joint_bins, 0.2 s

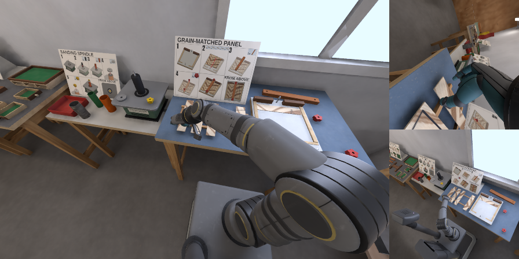R joints -27 -3 12 120 37 26 -88, 369 303 902, 42 0 -91, 1 100 0, 34, tips 13 7 105, 13 71 106, 5 37 63. Torso joints 408. Base. Camera 12 173 1371, 59 11 -80, 18 -98 0

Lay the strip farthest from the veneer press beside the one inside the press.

127 132 127 133 138 121 117 107 128 128 128 128 128 128 128 128 128 128 128 128 128
